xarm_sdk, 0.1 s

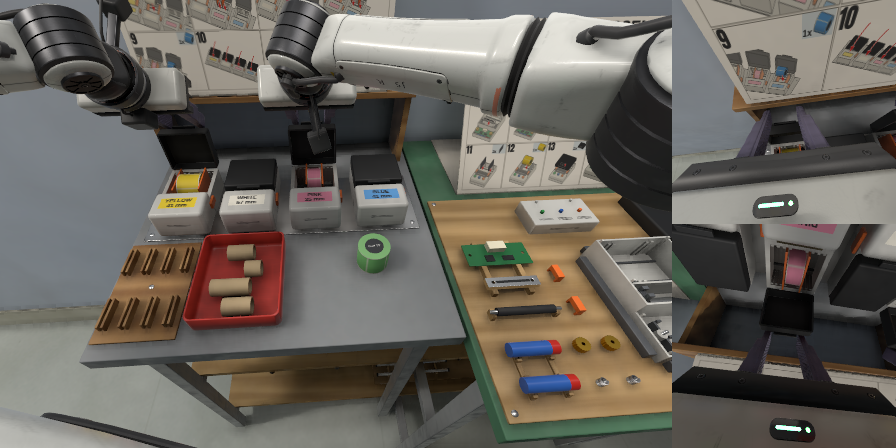R 650 172 130, 69 20 -70, -27 96 0, 48. L 587 395 129, 68 20 -70, 28 -96 0, 47. Base. Head 12 49. Camera 146 16 426, 65 14 -75, 21 -98 0
right.set_servo_cartesian([650.3, 172.0, 129.9, 179.9, 45.7, -164.2])
right.set_gripper_position(316)
left.set_servo_cartesian([587.4, 395.2, 129.5, -179.8, -45.6, 16.1])
left.set_gripper_position(311)
base.move(0.0, 0.0, 0.0)
head.move(12.2, 48.6)

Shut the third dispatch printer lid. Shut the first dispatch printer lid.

right.set_servo_cartesian([625.7, 165.8, 128.5, 180.2, 41.1, -164.0])
left.set_servo_cartesian([563.1, 388.0, 129.1, -180.0, -41.0, 16.3])
